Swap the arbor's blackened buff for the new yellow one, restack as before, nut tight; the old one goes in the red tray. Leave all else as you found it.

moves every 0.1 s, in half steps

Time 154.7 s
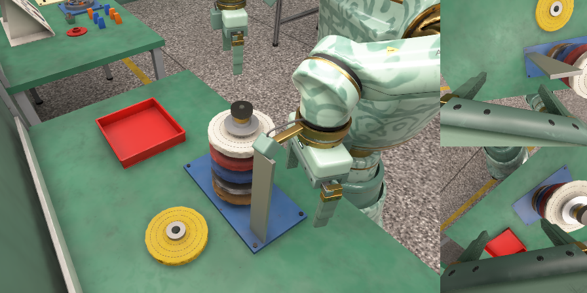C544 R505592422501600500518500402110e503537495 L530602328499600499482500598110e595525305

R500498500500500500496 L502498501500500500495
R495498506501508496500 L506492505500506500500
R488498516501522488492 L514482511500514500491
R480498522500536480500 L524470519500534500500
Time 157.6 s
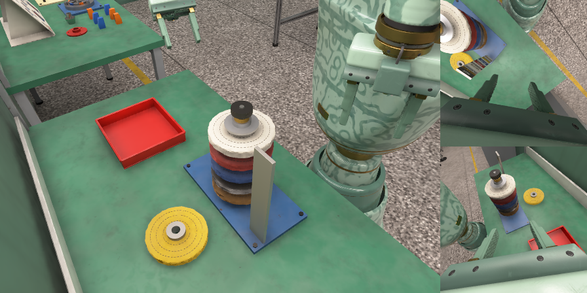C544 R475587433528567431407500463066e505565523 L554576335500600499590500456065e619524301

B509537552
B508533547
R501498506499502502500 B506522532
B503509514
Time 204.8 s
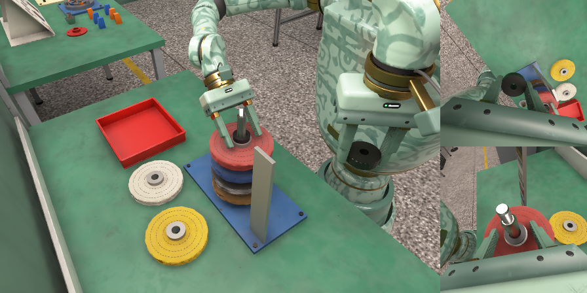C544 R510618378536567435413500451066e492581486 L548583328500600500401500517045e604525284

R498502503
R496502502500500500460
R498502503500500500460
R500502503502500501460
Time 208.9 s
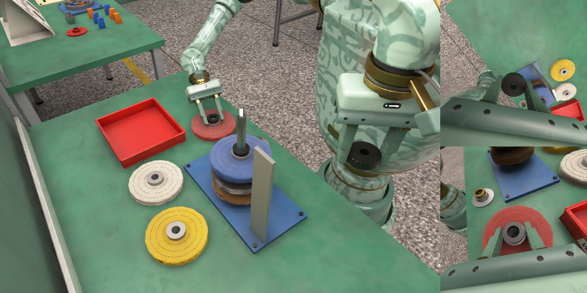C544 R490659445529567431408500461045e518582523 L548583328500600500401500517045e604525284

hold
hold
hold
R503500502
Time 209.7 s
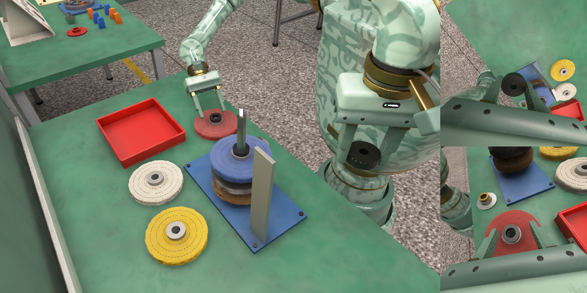C544 R489650447529567432408499461066e520578526 L548583328500600500401500517045e604525284

R502426471500496500500
R508428445500496500500
R514436424500496500500
R518444412498496499500
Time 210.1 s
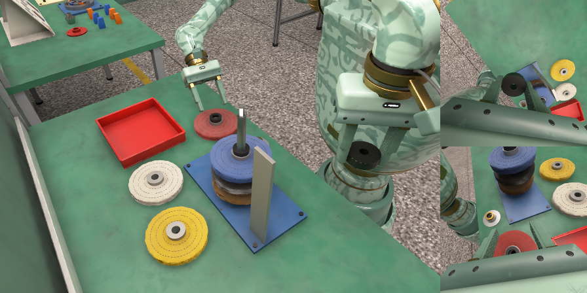C544 R491637436530568433409499458066e518576525 L548583328500600500401500517045e604525284

R520452406498496499500e459504465
R520458404500496500500
R522464403500494500500
R525470403
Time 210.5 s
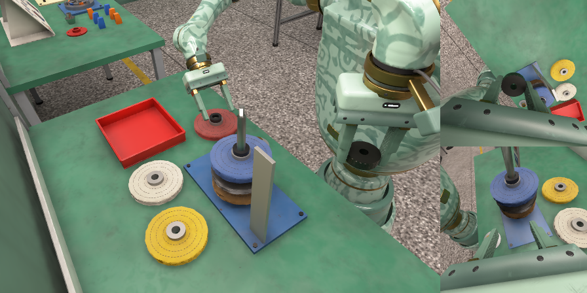C544 R496627412534568435411500454066e508578515 L548583328500600500401500517045e604525284

R526476401497496500500
R531482399497496500500
R535496403500496500500
R539508408499496502500
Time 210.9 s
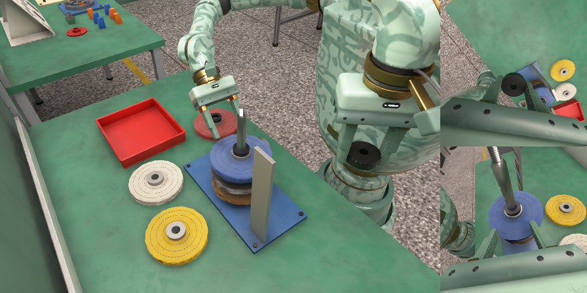C544 R502624393536567436413500451066e497582499 L547583328500600500401500517045e604525284

R538518423
R531522441
R521516463
R510508485
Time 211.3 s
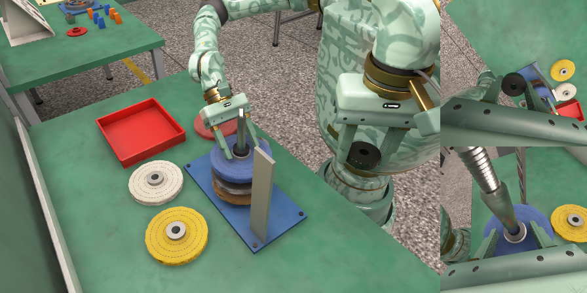C544 R509628379537567436413500451066e494586486 L547583328500600500401500517045e604525284

R504504495
hold
hold
hold
R500502503500500500460
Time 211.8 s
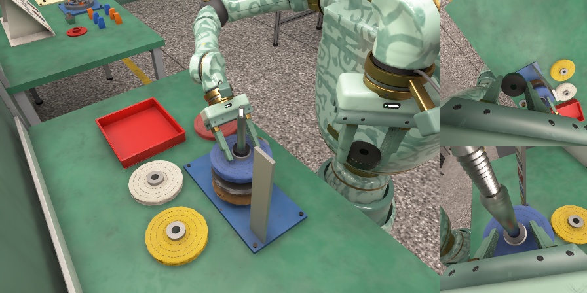C544 R510628378536567435413500451066e493586486 L548583328500600500401500517045e604525284

R500502503500500500460
R500502503500500500460
R502504504502500501490
R502492504502500501490
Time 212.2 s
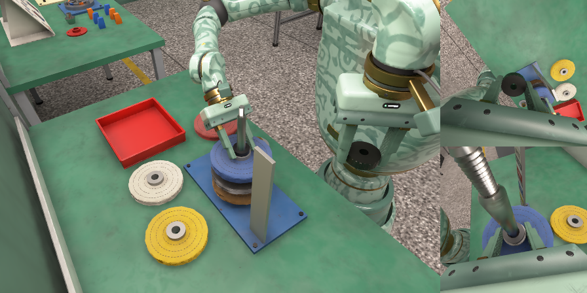C544 R509628378536567435413499451045e493586486 L547583328500600500401500517045e604525284

R502474504501500498490e494480501
R503444502
R502414501
R502394501
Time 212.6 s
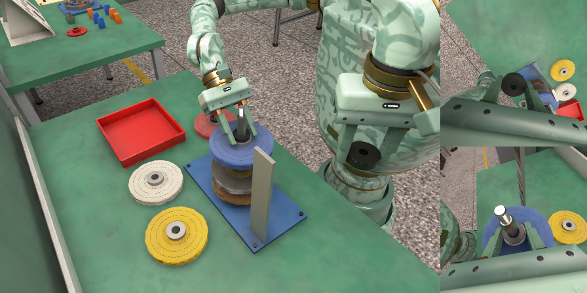C544 R509614378536567436413500451045e492580486 L547583328500600500401500517045e604525284

R502390501
R502388501
R500388500
R498398506499502502500
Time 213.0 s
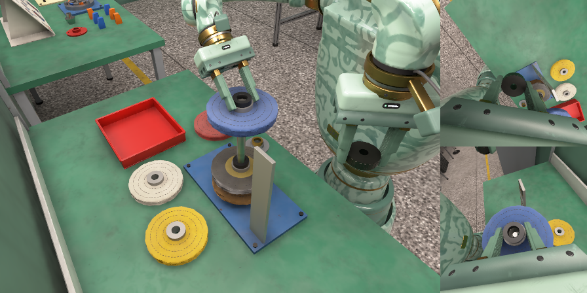C544 R509590378536568436413500451045e490568484 L547583328500600500401500517045e604525284

R491410521499508502500
R482438542498512499500
R471472566498514499500
R465500584500516500500
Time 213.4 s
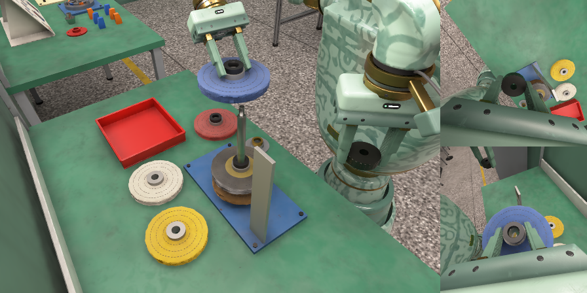C544 R504579390530567432409500459045e493563493 L547583328500600500401500517045e604525284

R462522594500518500500e550506595
R463536596500518500500
R464544594500516500500
R463548593502516501500
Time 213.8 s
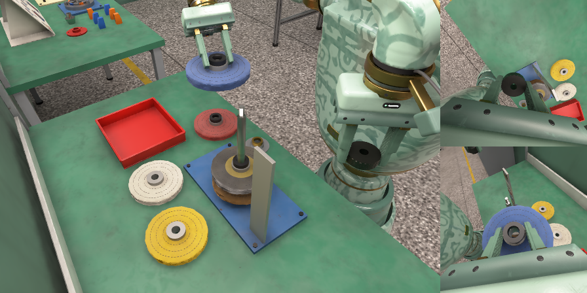C544 R497586407522567429404500471045e505565514 L548583328500600500401500517045e605525284

R462552590503518500500
R465554587501518498500
R465556587500518500500
R465560587502518501500
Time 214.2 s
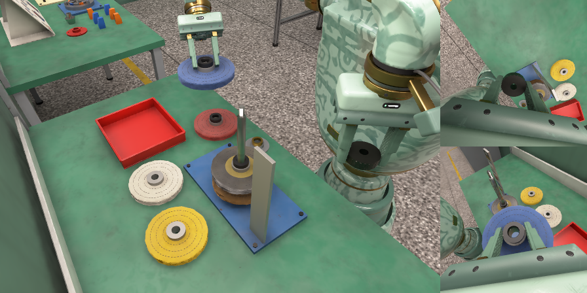C544 R488598427512567426401500484045e521566528 L547583328500600500401500517045e604525284

R466560585503518500500
R467562584501518498500
R469564582500518500500
R470566581502518501500
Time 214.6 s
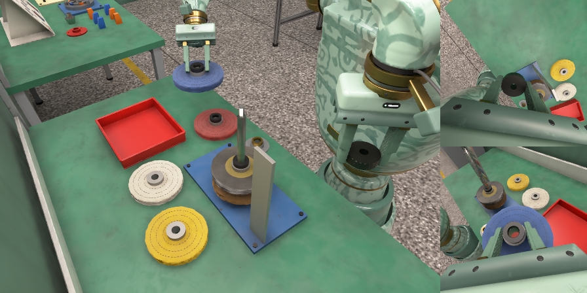C544 R480614448500567426400500500045e532564535 L548583328500600500401500517045e604525284

R468568579502518501500
R470568578500518500500
R471570576501518498500
R472574572503518500500
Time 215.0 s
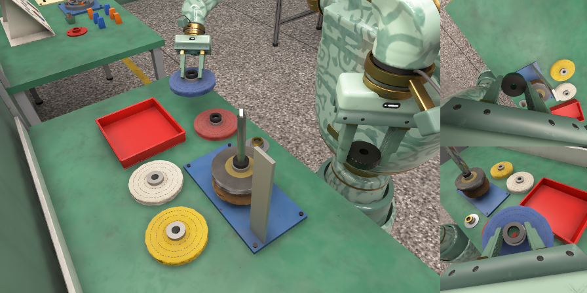C544 R472630465490567427401500514045e536563536 L548583328500600500401500517045e604525284

R471578569502518501500
R475582564500518500500
R478586557500518500500
R485586542500516500500
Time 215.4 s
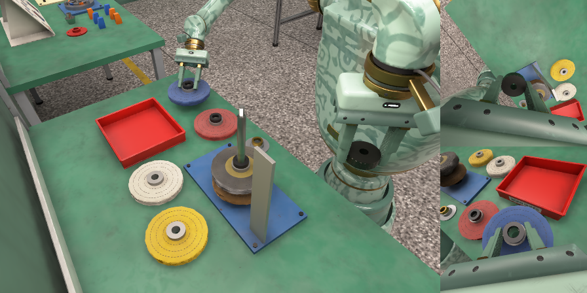C544 R467646477481567428403500526045e533567535 L548583328500600500401500517045e605525284

R493578522500510500500
R498558509502506501500
R500532503
R503510500
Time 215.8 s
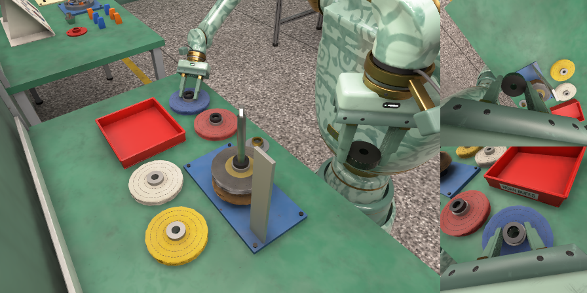C544 R465659480476567429405500532045e528572532 L547583328500600500401500517045e604525284

R500506500
hold
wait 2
R501504498500500500521
hold
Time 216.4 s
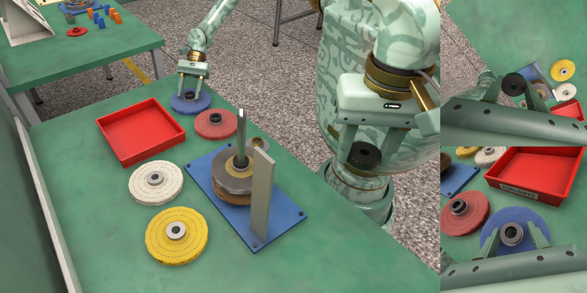C544 R465659480476567429405500532066e528572532 L548583328500600500401500517045e604525284

R503502500
hold
R503500500
R503486505
R505466509503498500500
